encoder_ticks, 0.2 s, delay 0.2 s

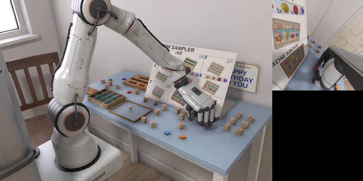R joints 13 17 120 -71 55 101, 524 -244 4, -1 -4 -100, 4 -100 4, 4, tips 24 47 155, 26 83 157, 9 62 105, -14 57 94, -31 55 85. Torso joints 418. Base. Camera -289 -693 623, 63 64 -43, 68 -73 -8
2197,2245,3410,1245,2679,3195,4,24,47,155,26,83,157,9,62,105,-14,57,94,-31,55,85,418,0,0,2048

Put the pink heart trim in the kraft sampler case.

2198,2236,3407,1252,2686,3179,0,25,52,152,26,78,155,9,62,98,-14,57,88,-29,57,78,418,0,0,2048
